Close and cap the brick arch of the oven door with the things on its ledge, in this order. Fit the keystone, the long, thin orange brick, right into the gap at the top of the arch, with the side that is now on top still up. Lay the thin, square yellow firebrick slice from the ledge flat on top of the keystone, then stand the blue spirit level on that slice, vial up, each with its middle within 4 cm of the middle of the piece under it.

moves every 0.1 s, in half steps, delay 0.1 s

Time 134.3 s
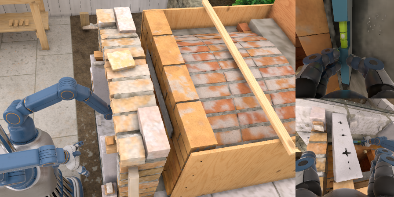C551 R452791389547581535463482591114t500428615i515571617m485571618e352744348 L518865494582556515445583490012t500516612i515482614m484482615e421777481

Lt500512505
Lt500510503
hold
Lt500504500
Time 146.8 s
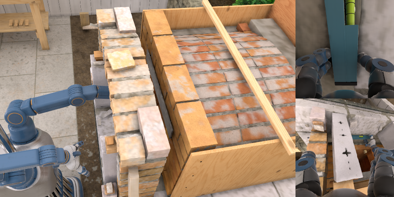C551 R452791389547581535463482591114t500428615i515571617m485571618e352744348 L505871502507598484404503473052t500537616i515466618m485459617e429802489

Lm500505500
hold
Lm499505500
Lm499505500
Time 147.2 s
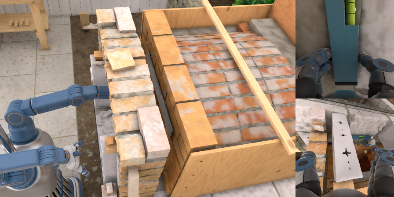C551 R452791389547581535463482591114t500428615i515571617m485571618e352744348 L505871502507598484404503473051t500537616i515466618m485462618e429802489

Lm499505500
Lm500505500
Lm500505500
Lm500506500
hold
Lm499506500
Lm499506500
Li500501500m499502500
Lt500491497i500508497m500508497
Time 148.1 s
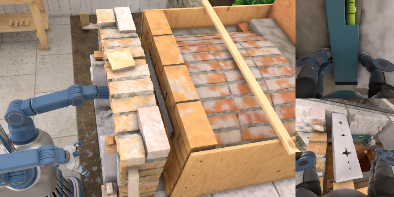C551 R452791389547581535463482591114t500428615i515571617m485571618e352744348 L505871502507598484404503473049t500537616i515466618m485466618e429802489

Lt500482493i500515494m500515494
Lt500476489i500520492m500520491
Lt500478490
hold
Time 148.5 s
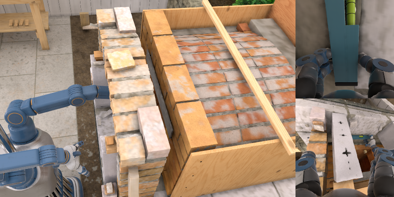C551 R452791389547581535463482591114t500428615i515571617m485571618e352744348 L505871502507598484404503473044t500534615i515468617m485468617e429802489

hold
hold
L497492500
L497480500
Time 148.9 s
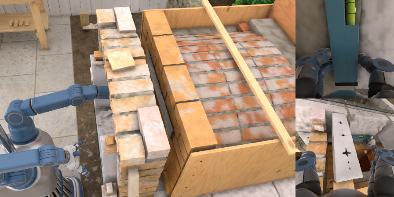C551 R452791389547581535463482591114t500428615i515571617m485571618e352744348 L505871502507598484404502473044t500534615i515468617m485468617e428801489

L497470500
L496466498
L496462498
L496462498
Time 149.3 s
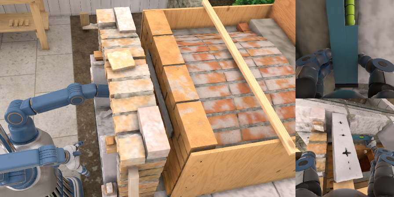C551 R452791389547581535463482591114t500428615i515571617m485571618e352744348 L504865502507599484404502473044t500534615i514468617m485468616e427797489

L497476500
hold
hold
L471488490
